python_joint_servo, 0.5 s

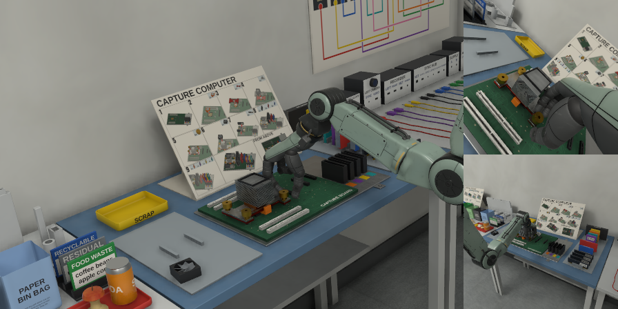R joints -3 11 102 7 -78 -11, 634 75 851, -1 0 -100, 96 26 -1, 32, tips 19 30 149, 31 82 150, 8 82 150, -13 49 79. Torso joints 658. Base. Camera -389 1007 1493, 74 -56 -36, -63 -76 -11
arm.servo_j([-0.056, 0.194, 1.787, 0.125, -1.357, -0.196])
arm.gripper.move(0.032)
arm.move_thumb(0.019, 0.030, 0.149)
arm.move_index(0.031, 0.082, 0.150)
arm.move_middle(0.008, 0.082, 0.150)
arm.move_ring(-0.013, 0.049, 0.079)
torso.move(0.658)
base.move(0.000, 0.000, 0.000)

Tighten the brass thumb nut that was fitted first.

arm.servo_j([-0.057, 0.192, 1.790, 0.124, -1.356, -0.195])
arm.gripper.move(0.011)
arm.move_thumb(0.019, 0.043, 0.149)
arm.move_index(0.031, 0.076, 0.150)
arm.move_middle(0.008, 0.071, 0.150)
arm.move_ring(-0.013, 0.049, 0.080)
